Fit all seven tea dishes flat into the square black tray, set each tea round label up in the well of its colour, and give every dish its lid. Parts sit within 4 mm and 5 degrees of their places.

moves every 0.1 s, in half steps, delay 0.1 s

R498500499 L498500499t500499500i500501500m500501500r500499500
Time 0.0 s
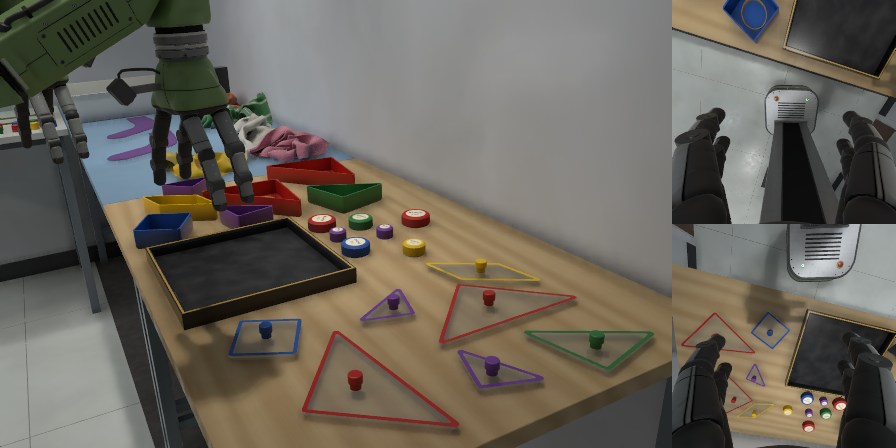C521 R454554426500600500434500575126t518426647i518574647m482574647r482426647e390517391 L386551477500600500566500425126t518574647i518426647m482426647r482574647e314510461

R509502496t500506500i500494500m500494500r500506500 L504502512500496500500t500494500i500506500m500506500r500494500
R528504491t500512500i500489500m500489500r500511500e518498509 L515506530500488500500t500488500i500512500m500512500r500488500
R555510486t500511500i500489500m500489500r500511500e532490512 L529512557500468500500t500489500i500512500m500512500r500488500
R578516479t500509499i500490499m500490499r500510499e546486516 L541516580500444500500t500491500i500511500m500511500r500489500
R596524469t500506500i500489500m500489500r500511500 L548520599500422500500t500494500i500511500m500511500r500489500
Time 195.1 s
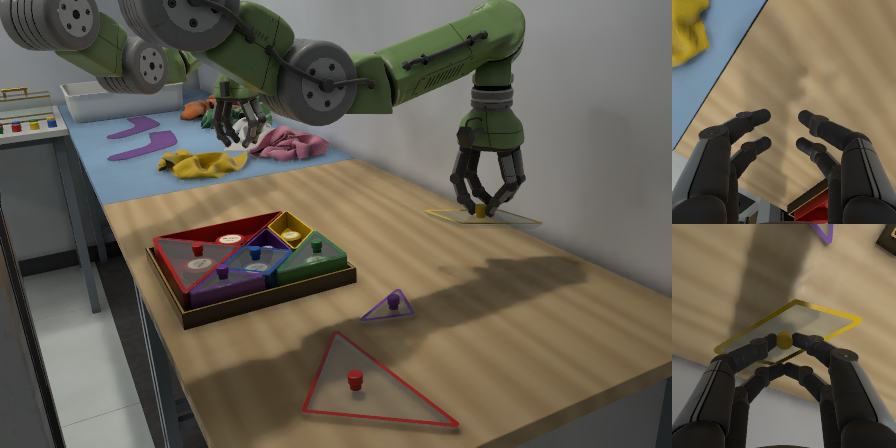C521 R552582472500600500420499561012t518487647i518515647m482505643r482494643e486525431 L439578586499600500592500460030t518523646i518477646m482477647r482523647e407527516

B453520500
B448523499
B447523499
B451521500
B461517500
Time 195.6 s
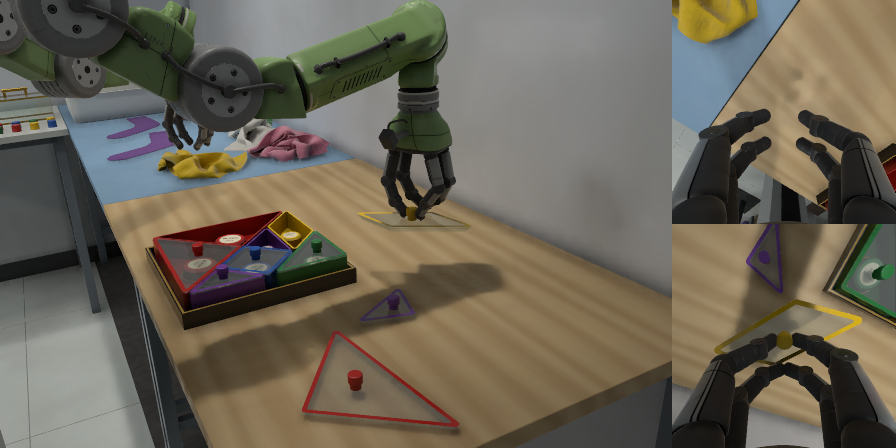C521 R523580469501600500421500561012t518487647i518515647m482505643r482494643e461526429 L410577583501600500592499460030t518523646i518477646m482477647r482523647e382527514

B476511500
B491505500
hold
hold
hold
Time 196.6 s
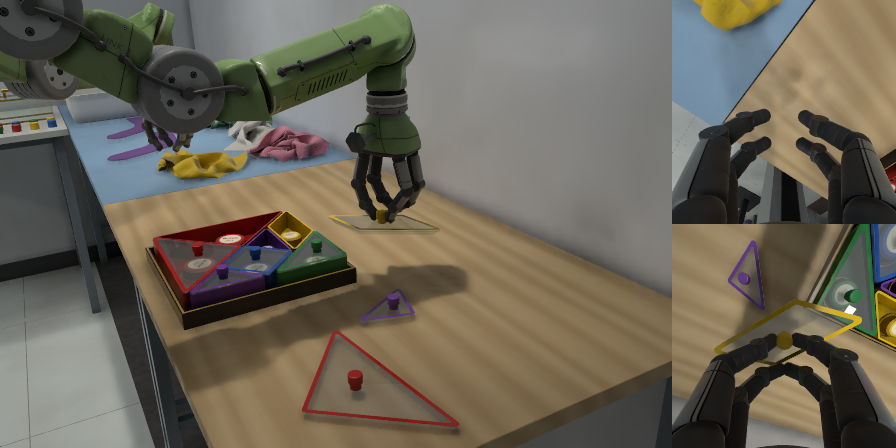C521 R514581469500600500420500561012t518487647i518515647m482505643r482494643e449525429 L401577583500600500592500460030t518523646i518477646m482477647r482523647e369527514

hold
R498500499
R482498509
R463496524500502500500
R442496542500514500500
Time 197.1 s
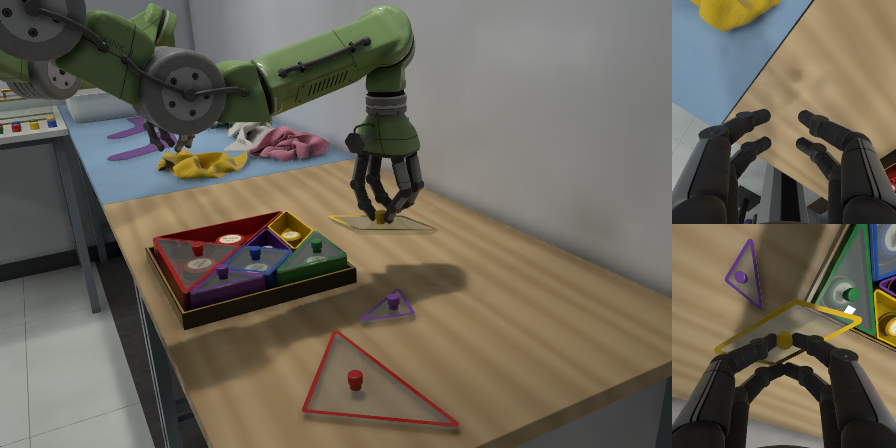C521 R513581471500600500421500561012t518487647i518515647m482505643r482494643e448526429 L402577583500600500592500460030t518523646i518477646m482477647r482523647e369527514

R428498557500532500500
R415502569500556500500
R408502574500574500500
R405502575500584500500
R406504573502586501500
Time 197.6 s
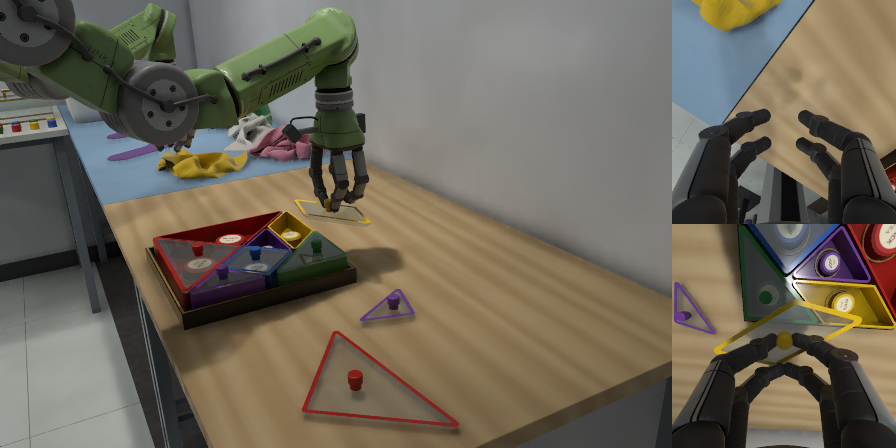C521 R493581488501600500454500589012t518487647i518515647m482505643r482494643e438530433 L402578583500600500592500460030t518523646i518477646m482477647r482523647e369527514

R419516562501576503500
R437526549501560503500
R464536527502536501500
R487538509502518501500
R497524496
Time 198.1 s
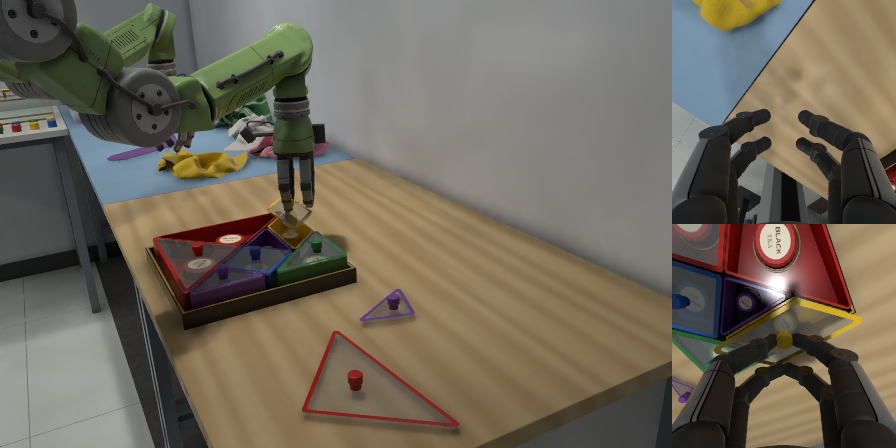C521 R477588501500600500504500600012t518487647i518515647m482505643r482494643e431532439 L402578583500600500592500460030t518523646i518477646m482477647r482523647e369527514

R500506496
hold
R499498497
hold
hold
hold
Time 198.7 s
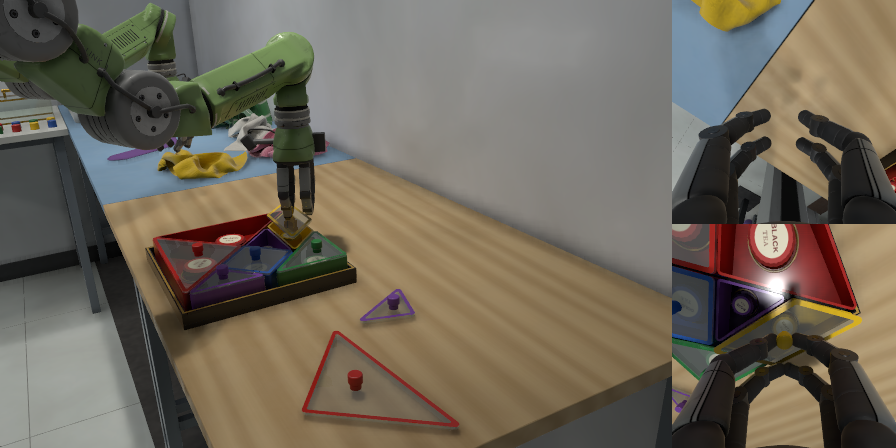C521 R477590501500600500505500600012t518487647i518515647m482505643r482494643e431532438 L402577583500600500592500460030t518523646i518477646m482477647r482523647e369527514

hold
hold
R500498496
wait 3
R499508497500498500500
R499518497499498502500
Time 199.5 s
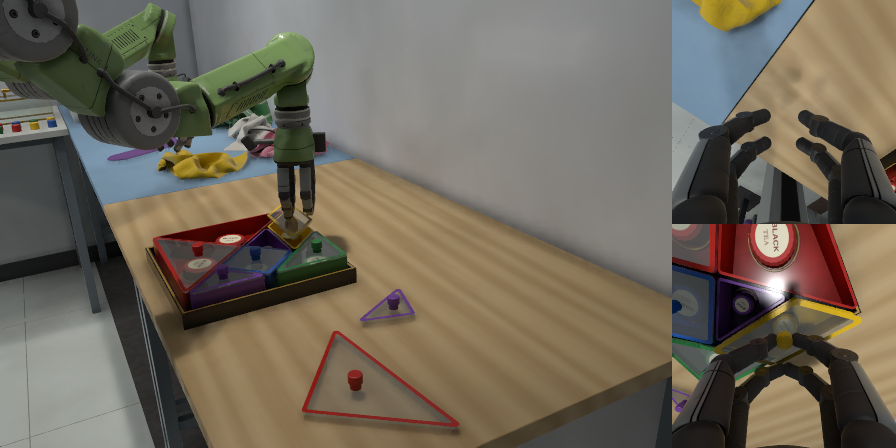C521 R477590500500600500505500600012t518487647i518515647m482505643r482494643e431532438 L402577583500600500592500460030t518523646i518477646m482477647r482523647e369527514

R499522497499498502500
R499518497
hold
hold
hold
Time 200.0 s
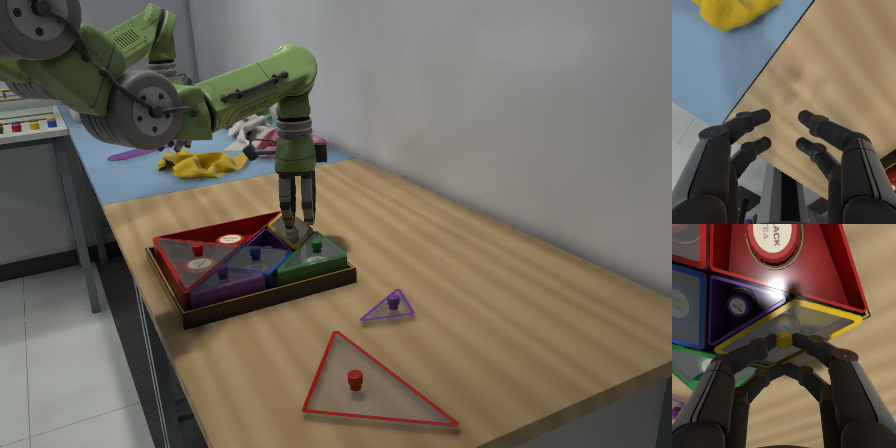C521 R477595500499600500504500600012t518487647i518515647m482505643r482494643e431532439 L402577583500600500592500460030t518523646i518477646m482477647r482523647e369527514

Rt500514494i500479491m500489495r500512495
Rt500505498i500492497m500496498r500504498
Rt500499500i500501500m500501500r500499500
Rt500499500i500501500m500501500r500499500
Rt500498500i500502500m500501500r500498500
R500496496t500498500i500502500m500502500r500498500
R499484497t500495499i500505499m500507500r500494500
R500470496t500494500i500506500m500511502r500490502
R500454487500502500500i500504499m500511502r500490502
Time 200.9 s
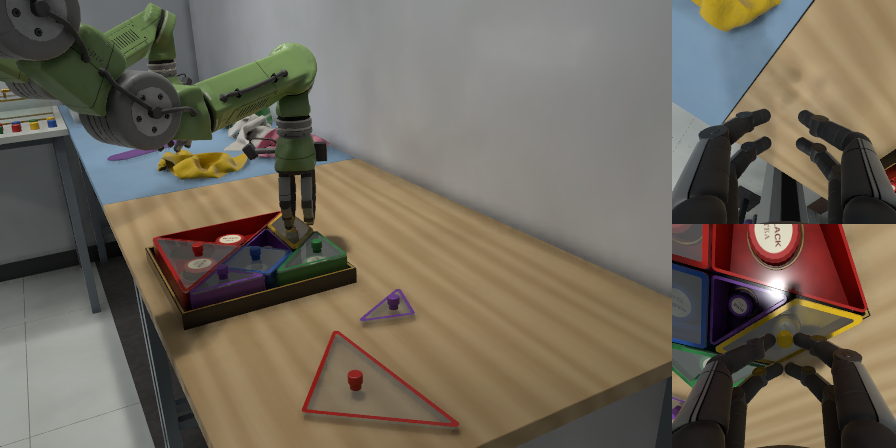C521 R477593500499600500504500600020t518483647i518519647m482509644r482490644e431532438 L402577583500600500592500460030t518523646i518477646m482477647r482523647e369527514

R505444469500506500500i500501500m500508502r500492502
R513454430500514500500m500505501r500495501
R523472393498520499500m500503501r500497501
R528490366497526501500
R529496360499530502500
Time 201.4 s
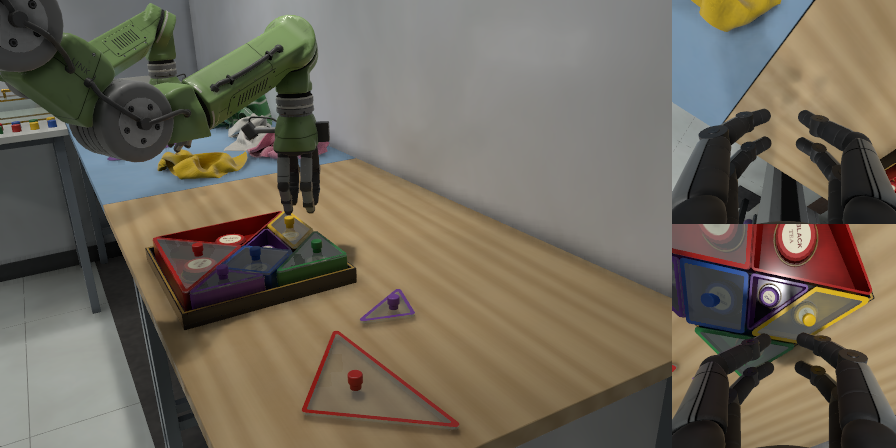C521 R480583487499600500513500599028t518478647i518522647m482521646r482479646e429535431 L402578584500600500592500460030t518523646i518477646m482477647r482523647e369527514

R529500360498534499500t500500499m500501500r500499500
R530500363498534499500
R529500360498536499500
R529500360497536501500
R529500360497538501500
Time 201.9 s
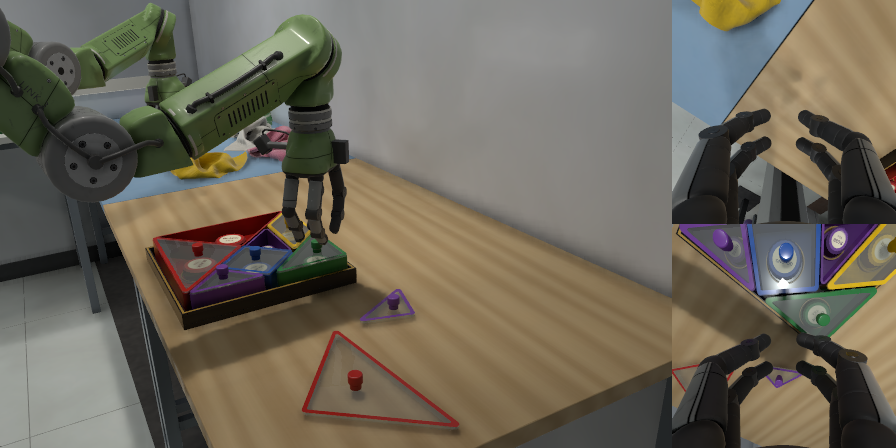C521 R488582452500600501540499591028t518478646i518522647m482522646r482478646e424540413 L402577583500600500592500460030t518523646i518477646m482477647r482523647e369527514

R532500359498538499500
R530502358498536499500
R529502360498536499500
R529504360498534499500
R527510363498532499500
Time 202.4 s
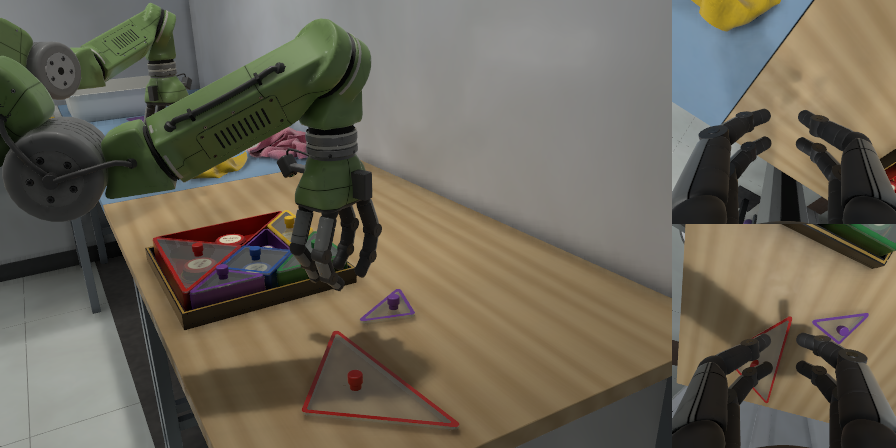C521 R495582417500600501568499574028t518478646i518522647m482522646r482478646e422541404 L402577583500600500592500460030t518523646i518477646m482477647r482523647e369527514

R522538386497528501500
R517566414496524500500
R508580453496518498500
R503578481499510497500
R499562497
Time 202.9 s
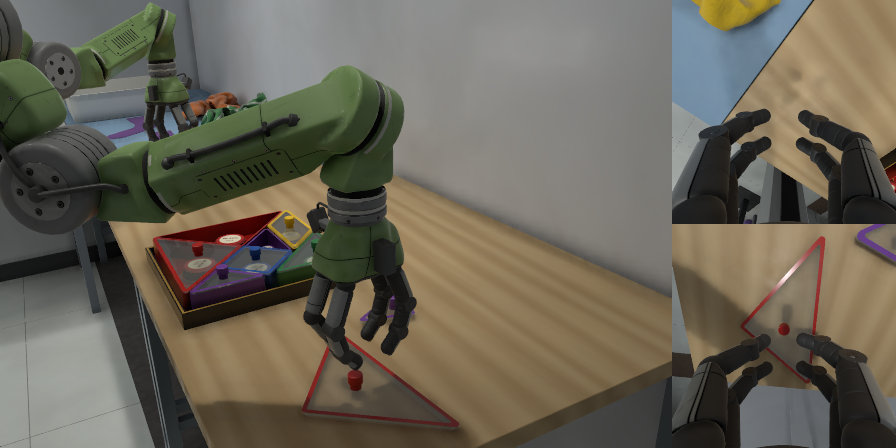C521 R501594392500600500583500556028t518478646i518522647m482522646r482478646e425543398 L402577583500600500592500460030t518523646i518477646m482477647r482523647e369527514

R498542499
R498522499
hold
hold
hold
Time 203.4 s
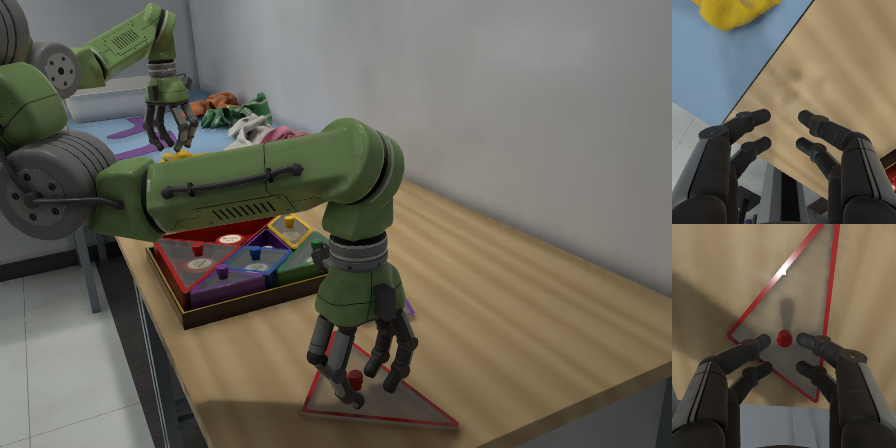C521 R501603391500600500584500555028t518478646i518522647m482522646r482478646e424544398 L402577583500600500592500460030t518523646i518477646m482477647r482523647e369527514

hold
hold
R497500501
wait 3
R497502501499502502500t500504500i500494499m500495500r500505500
hold
R499502502t500504500i500495500
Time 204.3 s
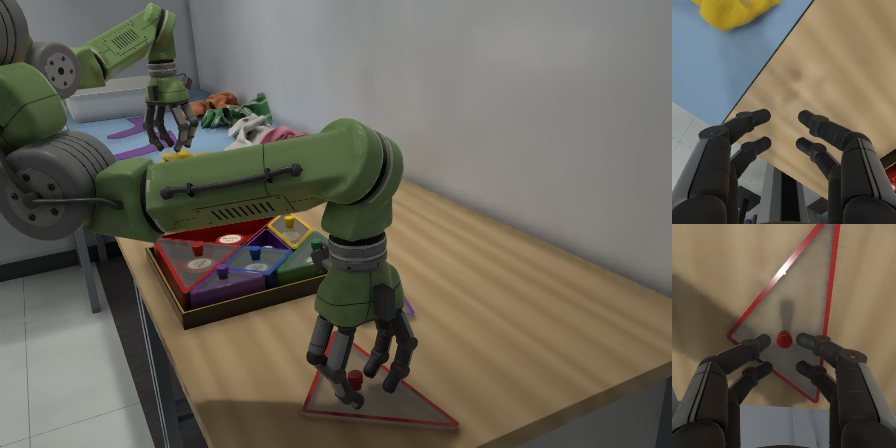C521 R501604392500600500584500555026t518479646i518521647m482521646r482479646e424544399 L402577583500600500592500460030t518523646i518477646m482477647r482523647e369527514

Rt500504500i500496500m500495500r500505500
R498500499t500504500i500496500m500495500r500505500
Rt500504500i500495500m500495500
Rt500499500i500500499m500495500r500505500
Rt500503499i500494498m500496498r500504498
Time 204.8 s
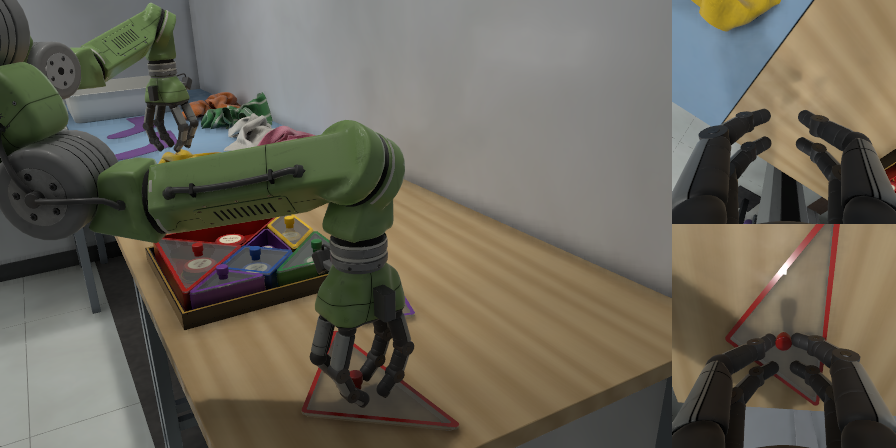C521 R501604392500600500584500554015t518485647i518515647m482514647r482486646e424544399 L402577583500600500592500460030t518523646i518477646m482477647r482523647e369527514

Rt500510496i500485494m500488494r500513494
R498496499t500517493i500477490m500481490r500519490
R498476499t500517493i500476489m500482491r500518491
R500452500501498498500t500517492m500484492r500516492
R500420500500492500500i500476488
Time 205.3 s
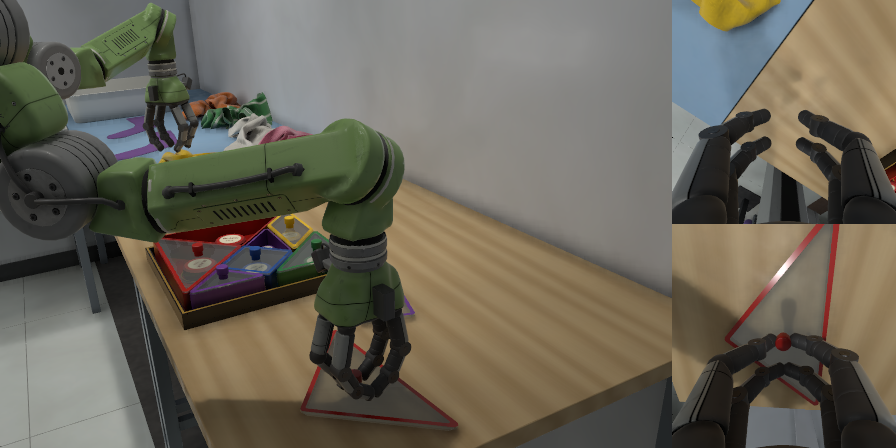C521 R501603392500600499584501554012t518486646i518514646m482505643r482495643e424544399 L402577583500600500592500460030t518523646i518477646m482477647r482523647e369527514

R495400506500484500500
R482408540500474500500
R462436579502468501500
R446466610501462503500
R442486623501458503500
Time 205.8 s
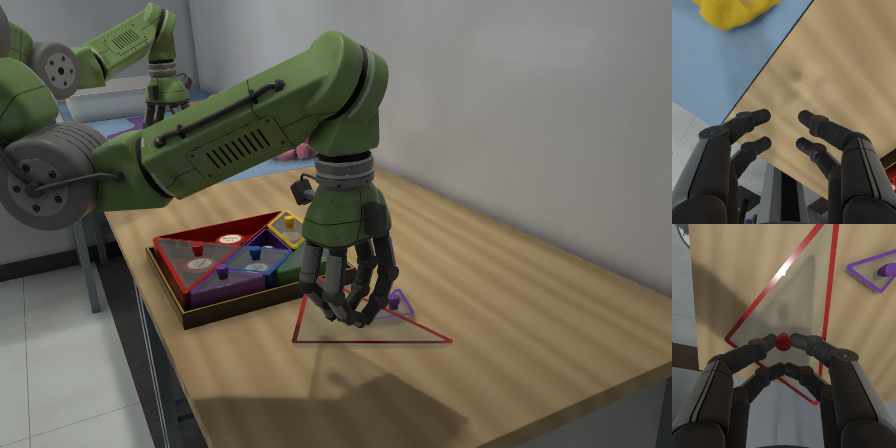C521 R497583400501600500574500568011t518486646i518514646m482505643r482495643e422542400 L402577583500600500592500460030t518523646i518477646m482477647r482523647e369527514

R440498626499454502500
R439500624502452501500
R439500624502450501500
R439500624502450501500
R439500624502450501500
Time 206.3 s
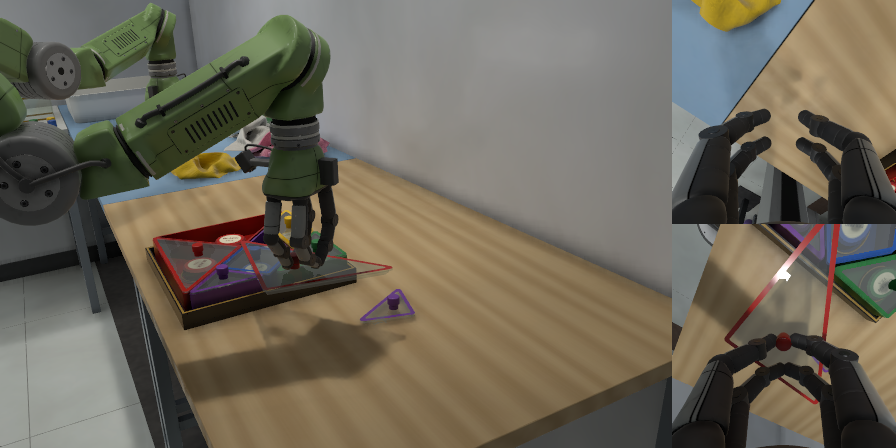C521 R482581431500600499541501591011t518486646i518514646m482505643r482495643e414542405 L402577583500600500592500460030t518523646i518477646m482477647r482523647e370527514

R439500624504450502500
R440500626504450502500
R441500625502450501500
R441498625502452501500
R439498624502454501500
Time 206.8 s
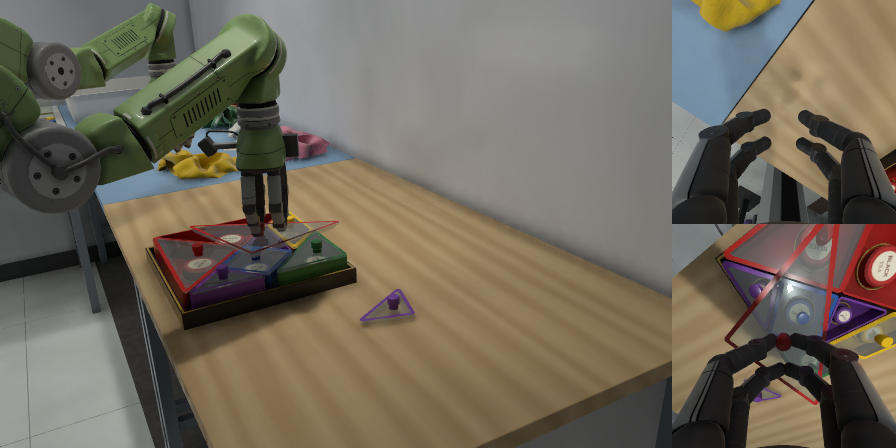C521 R467581464501600499499501600011t518486646i518514646m482505643r482495643e414542412 L402577583500600500592500460030t518523646i518477646m482477647r482523647e370527514

R439498624502456501500
R440502622504460502500
R446512610504466502500
R454524589502474501500
R473534553502482501500
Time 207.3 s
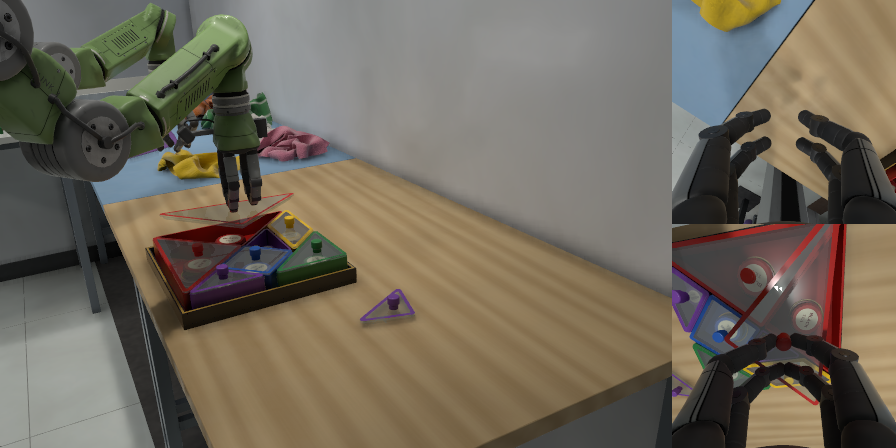C521 R453583495500600499463501593011t518486646i518514646m482505643r482495643e417538429 L402578583500600500592500460030t518523646i518477646m482477647r482523647e369527514

R488540519
R498528499
hold
hold
hold
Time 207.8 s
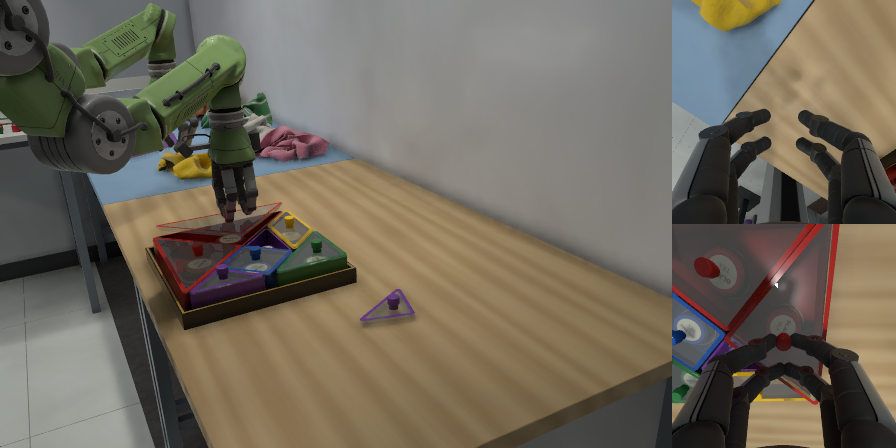C521 R449590502500600499456501590011t518486646i518514646m482505643r482495643e417538433 L402577583500600500592500460030t518523646i518477646m482477647r482523647e369527514

hold
hold
hold
hold
hold
hold
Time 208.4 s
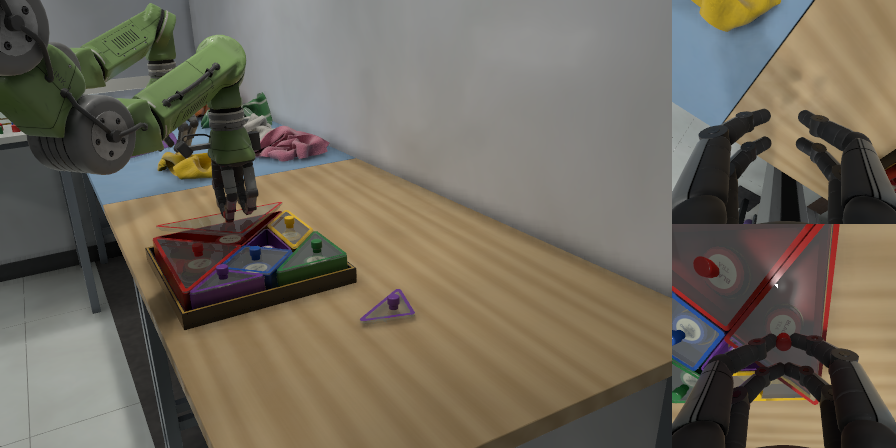C521 R449590502500600500456500590011t518486646i518514646m482505643r482495643e417538432 L402577583500600500592500460030t518523646i518477646m482477647r482523647e369527514

R500498496
hold
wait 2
R496508495503498499500
R494518495504498500500
R494522495504500500500
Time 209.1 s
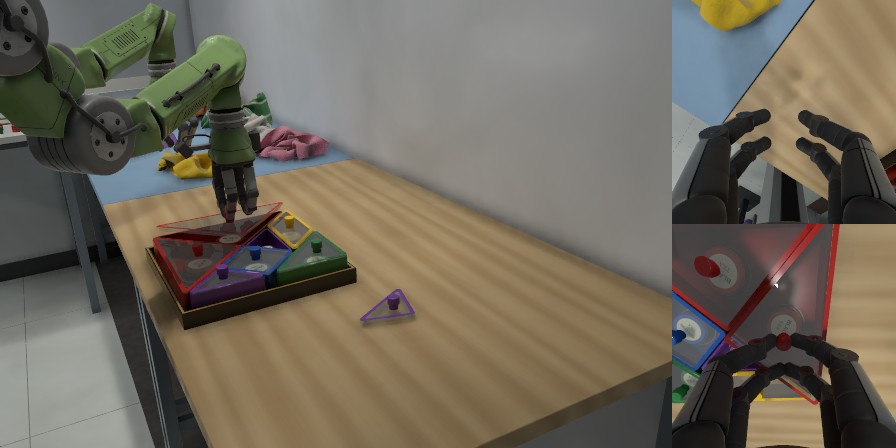C521 R449590502500600500456500590011t518486646i518514646m482505643r482495643e417539432 L402577583500600500592500460030t518523646i518477646m482477647r482523647e369527514

R499518497
R499510497
hold
hold
Rt500512495i500481492m500488494r500512494
Rt500504498i500493497m500496498r500504498
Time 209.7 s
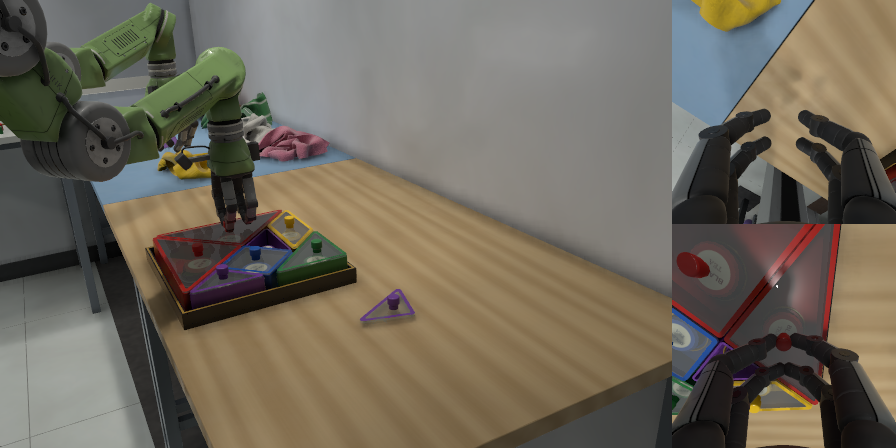C521 R449594501500600502456498590013t518486646i518514646m482506643r482494643e416540430 L402577583500600500592500460030t518523646i518477646m482477647r482523647e369527514

Rt500499500i500501500m500501500r500499500
Rt500499500i500501500m500501500r500499500
Rt500498500i500501500m500502500r500498500
R499496497t500498500i500502500m500502500r500498500
R499486497t500494500i500505500m500508501r500492501
R499472497i500506500m500511502r500489502
R505456494500498500500m500510502r500489502
R514448487500494500500i500502500m500507502
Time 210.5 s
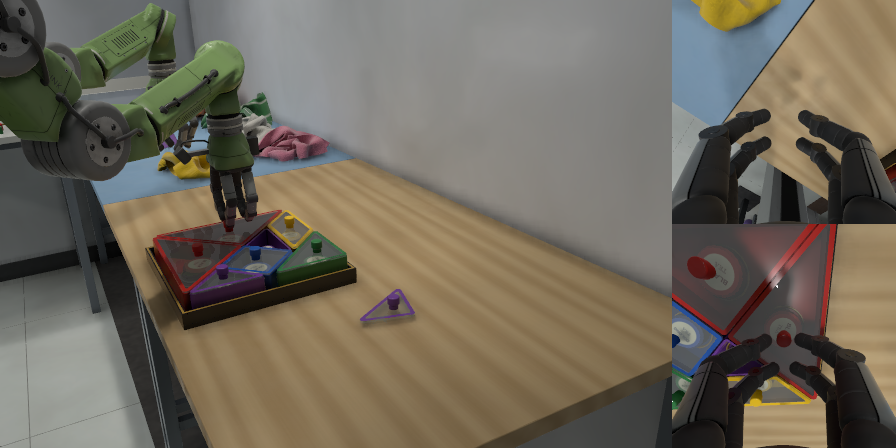C521 R449591501500600502455498590026t518479646i518521647m482516645r482485645e416540430 L402577583500600500592500460030t518523646i518477646m482477647r482523647e369527514

R541456463500488500500m500504501r500496501
R569470439500480500500m500503501r500497501
R590486420498474499500
R597494415498468499500
R600498414498466499500
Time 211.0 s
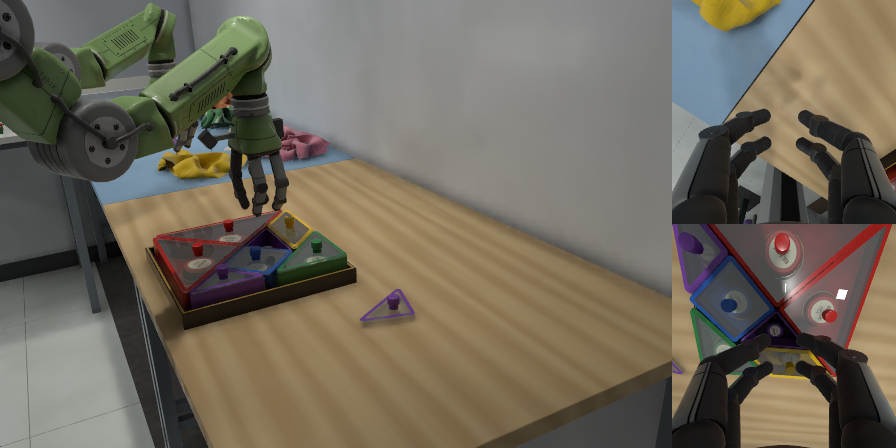C521 R464583488500600502442498581028t518478646i518522647m482521647r482478646e420539426 L402577583500600500592500460030t518523646i518477646m482477647r482523647e369527514

R598500413498464499500
R598500413498462499500
R600500414498460499500
R600498414499460497500
R600500414499462497500
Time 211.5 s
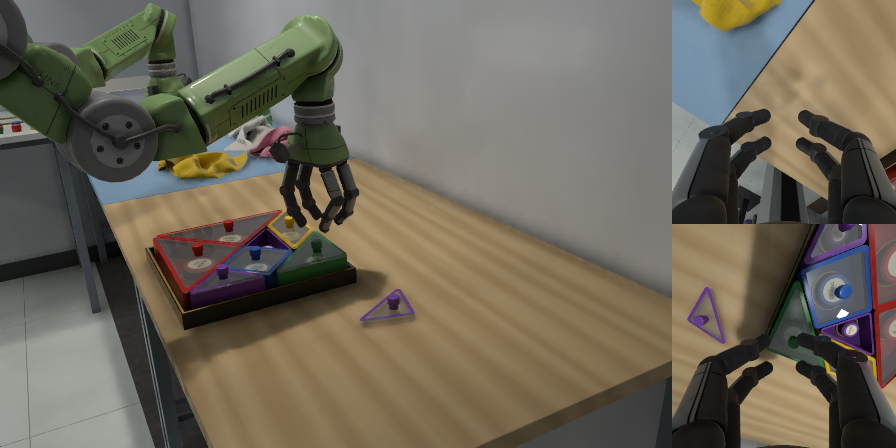C521 R490583466499600502418498557028t518478646i518522647m482522647r482478646e429537421 L402577583500600500592500460030t518523646i518477646m482477647r482523647e369527514

R600504414498464499500
R596512419496466498500
R573542436499470497500
R547572457499476497500
R520582479499484497500
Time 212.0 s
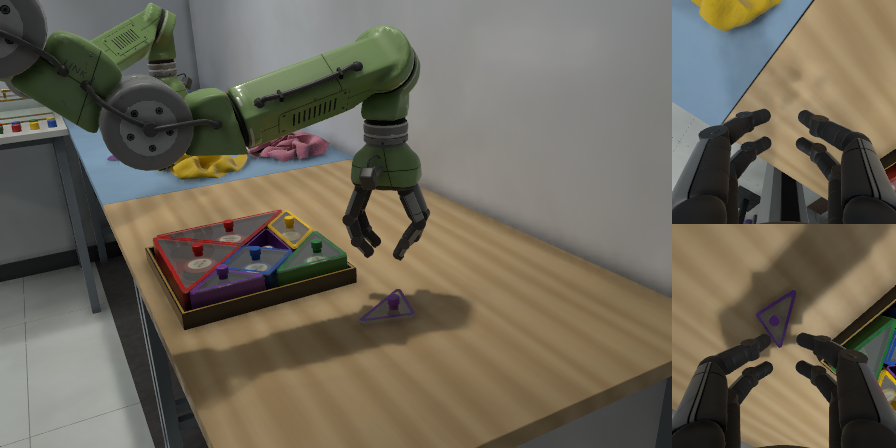C521 R513589447499600501405499531028t518478646i518522647m482522647r482478646e442532417 L402577583500600500592500460030t518523646i518477646m482477647r482523647e369527514

R505572494499492497500
R497554501
R497536501
R497518501
hold
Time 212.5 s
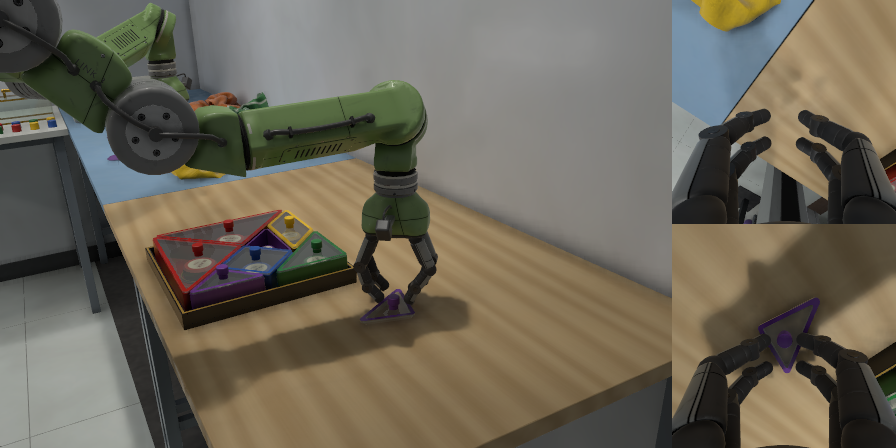C521 R515604446499600500403499526028t518478646i518522647m482522647r482478646e444534417 L402577583500600500592500460030t518523646i518477646m482477647r482523647e369527514

hold
hold
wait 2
R497500501
hold
hold
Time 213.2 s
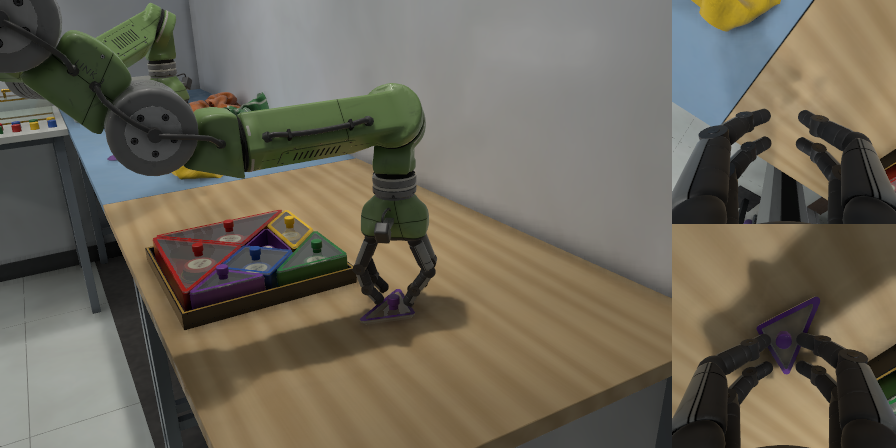C521 R515604446500600500403500526028t518478646i518522647m482522647r482478646e443534417 L402577583500600500592500460030t518523646i518477646m482477647r482523647e369527514

hold
R498498499500498500500t500504500i500495500m500495500r500505500
R498500499
Rt500504500i500495500m500495500r500505500
Rt500504500i500495500m500495500r500505500
Rt500504500i500495500m500495500r500505500
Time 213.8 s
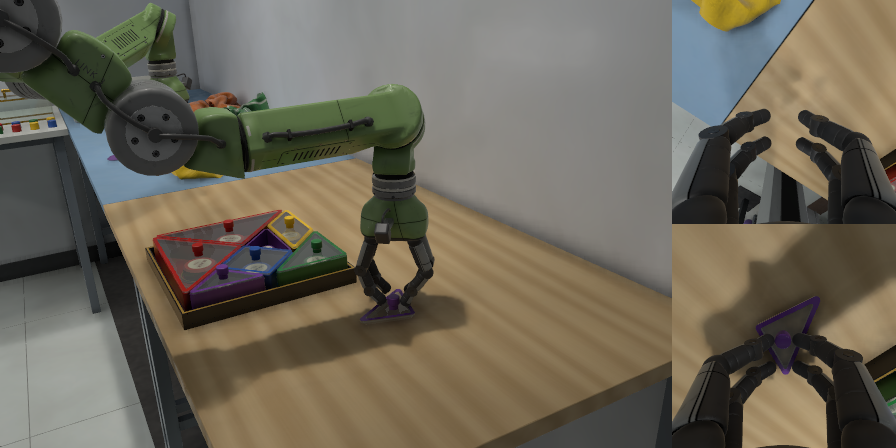C521 R514604446500600500403500525019t518483646i518517647m482517647r482483646e443534417 L402577583500600500592500460030t518523646i518477646m482477647r482523647e369527514

Rt500504500i500495500m500495500r500505500
Rt500499500i500500499m500495500r500505500
Rt500505498i500490496m500492497r500508497
Rt500512495i500481491m500484492r500515492
R499496497t500517492i500475488m500479488r500520488
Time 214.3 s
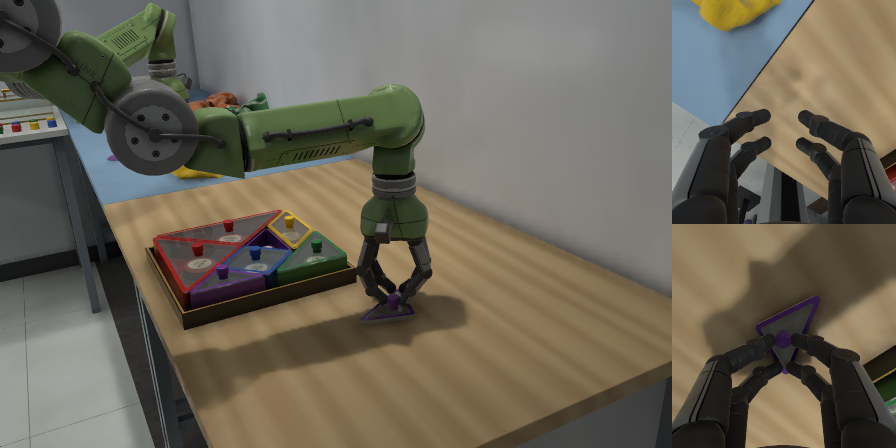C521 R514604446500600500403500525014t518484646i518514646m482508645r482492645e443534417 L402577583500600500592500460030t518523646i518477646m482477647r482523647e369527514

R499478497i500477489m500483490r500516491
R498454499500504500500t500517492i500476489r500516492
R498424499500518500500t500517493
R495406502500538500500
R472412519500562500500
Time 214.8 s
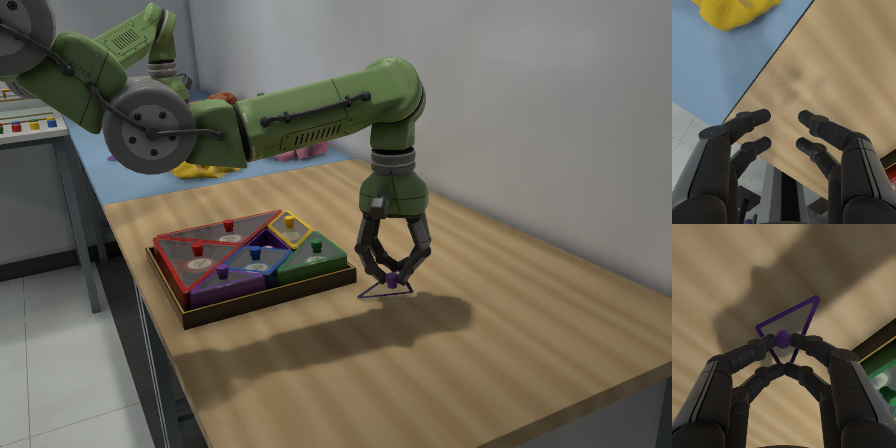C521 R514593446500600500406500533012t518486646i518513646m482505643r482494643e443533417 L402577583500600500592500460030t518523646i518477646m482477647r482523647e369527514

R443432541500582500500
R425460554499592502500
R420482560499594502500
R417496561499592502500
R417500561501592503500
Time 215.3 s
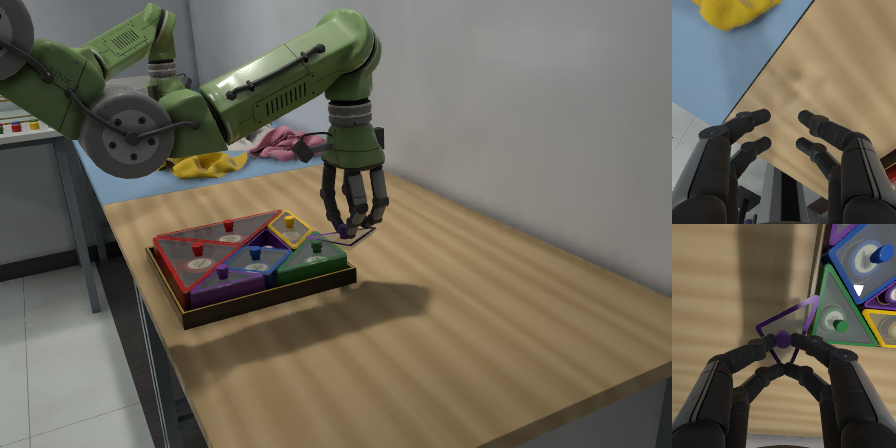C521 R499581458501600500453500588012t518486646i518513646m482505643r482494643e435535419 L402577583500600500592500460030t518523646i518477646m482477647r482523647e369527514

R418500559502592501500
R417500561500594500500
R414502562500592500500
R413502565502590501500
R417514561502582501500
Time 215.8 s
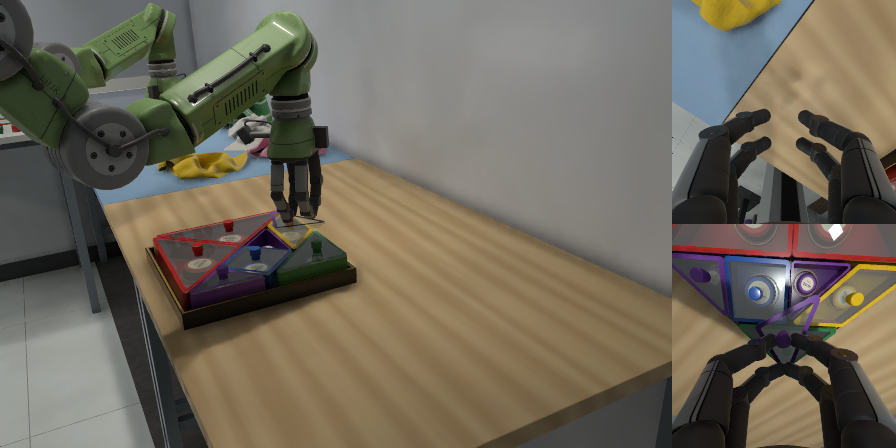C521 R477581474501600499532500595012t518486646i518513646m482505643r482494643e425539422 L402577583500600500592500460030t518523646i518477646m482477647r482523647e369527514

R432526550501568503500
R459538528501544503500
R484538510502522501500
R496526498
hold
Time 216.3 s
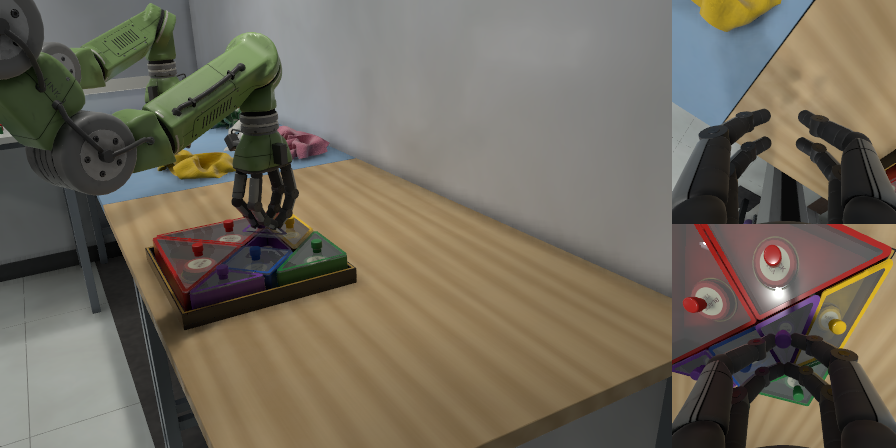C521 R465589484500600499569501573012t518486646i518513646m482505643r482495643e420542424 L402578583500600500592500460030t518523646i518477646m482477647r482523647e369527514

hold
hold
hold
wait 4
R500500496
hold
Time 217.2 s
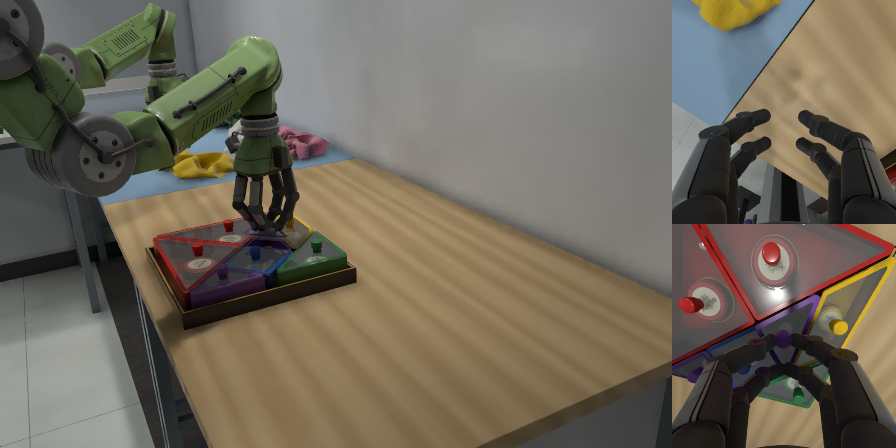C521 R466590484500600500569500573012t518486646i518513646m482505643r482495643e420542423 L402577583500600500592500460030t518523646i518477646m482477647r482523647e369527514

R500498496
hold
hold
hold
R501510498500502500500
R504522497
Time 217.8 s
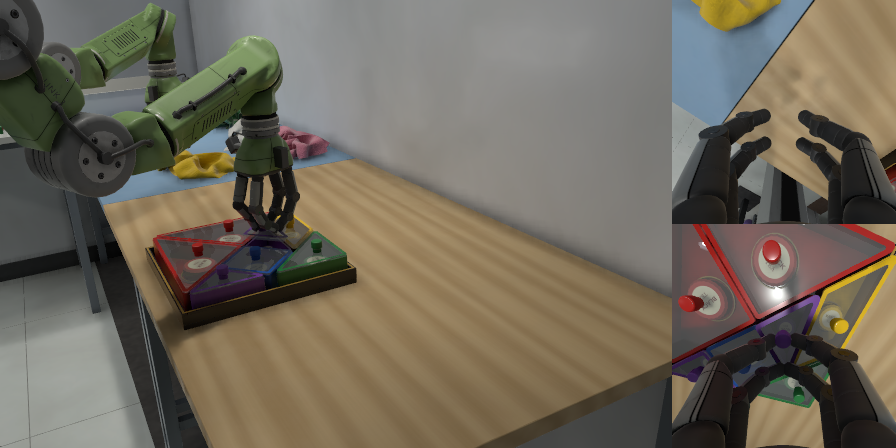C521 R466590483500600500569500573012t518486646i518513646m482505643r482495643e420542423 L402577583500600500592500460030t518523646i518477646m482477647r482523647e369527514

R502524496
R499518497
R499510497
hold
hold
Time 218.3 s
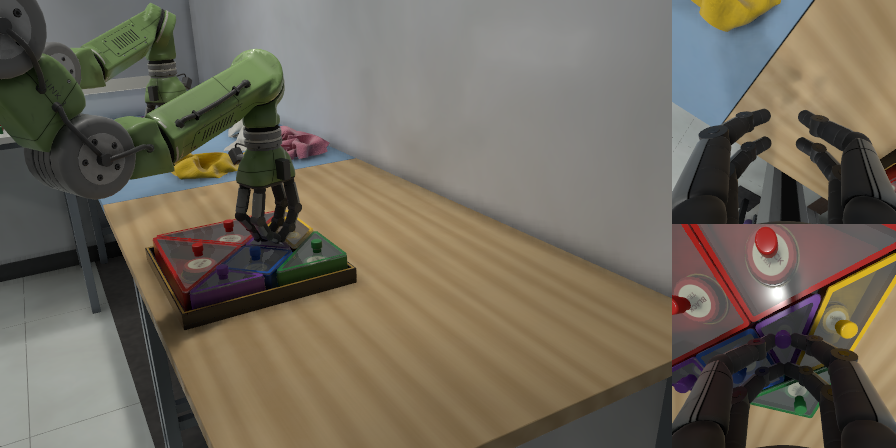C521 R466594483500600500569500572012t518486646i518513646m482505643r482495643e420542423 L402577583500600500592500460030t518523646i518477646m482477647r482523647e369527514

hold
Rt500513494i500482492m500488494r500512494
R499498497t500504498i500494498m500496498r500504498
Rt500499500i500501500m500501500r500499500
Rt500499500i500501500m500501500r500499500
Rt500499500i500502500m500501500r500498500
R499496497t500498500i500502500m500502500r500498500
R499486497t500494500i500506500m500508501r500492501
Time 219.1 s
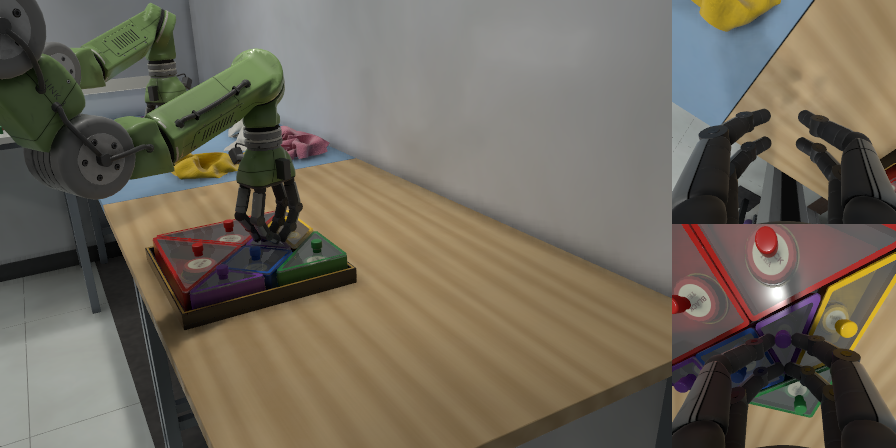C521 R466594483500600500569500572017t518483646i518516647m482507644r482492644e420542423 L402577583500600500592500460030t518523646i518477646m482477647r482523647e369527514

R499474497t500489500i500511500m500516502r500484502
R501460494t500485500i500515500m500521502r500479502
R506450485t500483500i500517500m500523502r500478502
R523450455t500489500r500484501
R537458423t500495500m500510500
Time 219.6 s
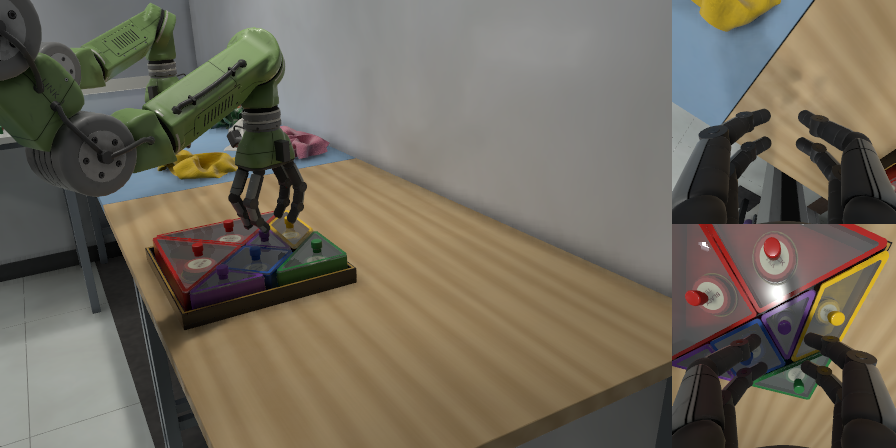C521 R467585481500600500569500572053t518465646i518533647m482531647r482469646e420542423 L402578583500600500592500460030t518523646i518477646m482477647r482523647e369527514

R550470398
R556478387r500498500
R557484383
R556486385
R551486396
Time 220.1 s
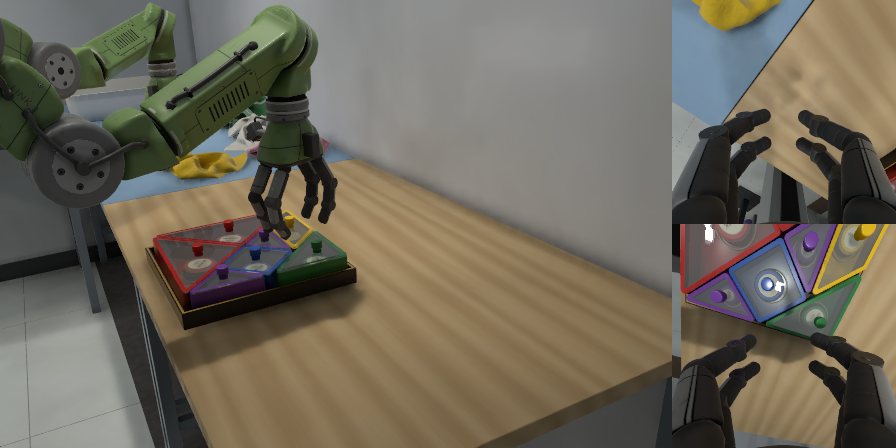C521 R481579455500600501569500572059t518462646i518537647m482538646r482462646e421541414 L402577583500600500592500460030t518523646i518477646m482477647r482523647e369527514

R545488408
R534492430
R524494449
R512496472
R503498490500500500500
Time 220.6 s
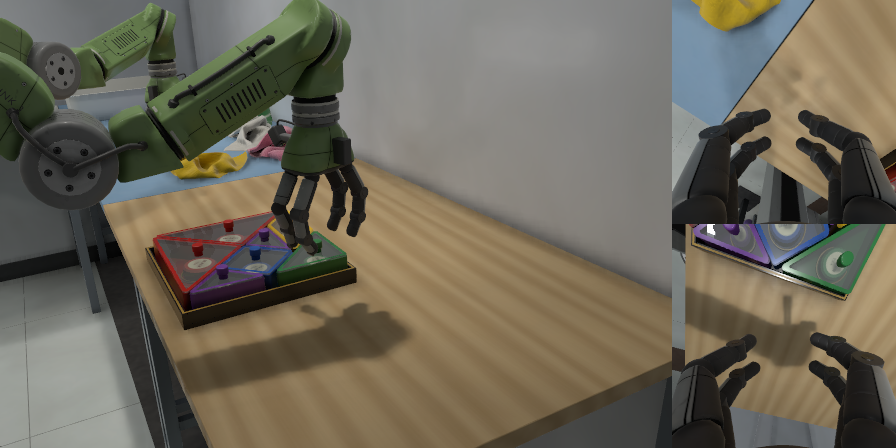C521 R490576436500600500569500572059t518462646i518537647m482538646r482462646e423540409 L402577583500600500592500460030t518523646i518477646m482477647r482523647e369527514

hold
hold
hold
hold
hold
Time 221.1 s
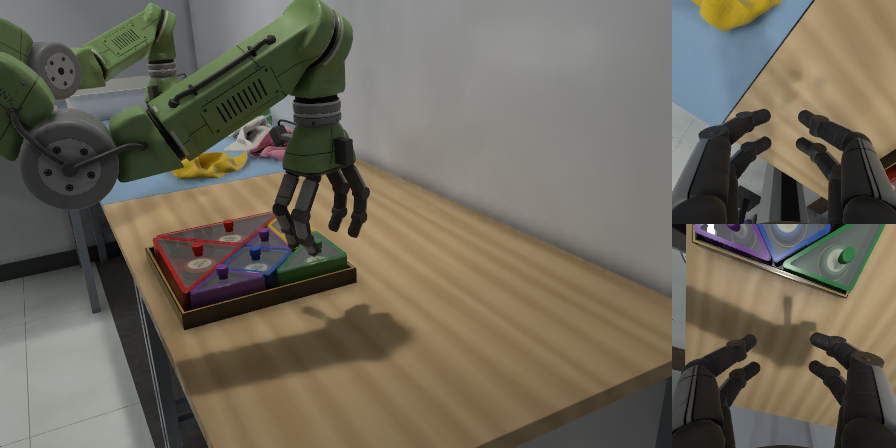C521 R490576436500600500569500572059t518462646i518537647m482538646r482462646e423540409 L402577583500600500592500460030t518523646i518477646m482477647r482523647e369527514

hold
hold
hold
hold
hold
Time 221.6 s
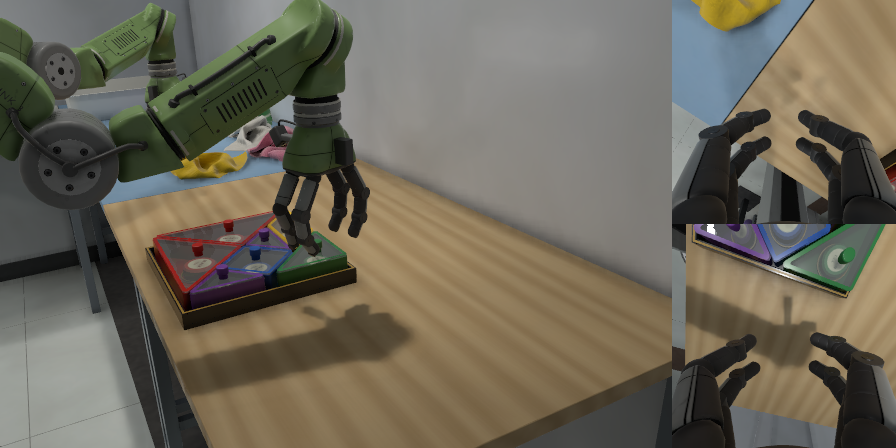C521 R490576436500600500569500572059t518462646i518537647m482538646r482462646e423540409 L402577583500600500592500460030t518523646i518477646m482477647r482523647e369527514

done
